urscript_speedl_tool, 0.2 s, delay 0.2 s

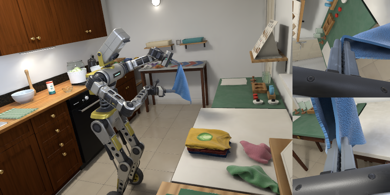R 140 504 1617, 98 17 10, 10 -1 -99, 3. L 199 305 1624, 85 53 8, -53 85 -5, 3. Base. Camera 1501, -4 31 95, 99 14 0

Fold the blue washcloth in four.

speedl(in_tool([0.000, 0.000, 0.000, 0.00, 0.00, 0.00]), a=5) # right
rq_move(255) # right
speedl(in_tool([0.000, 0.000, 0.000, 0.00, 0.00, 0.00]), a=5) # left
rq_move(253) # left
set_base([0.000, 0.000, 0.00])
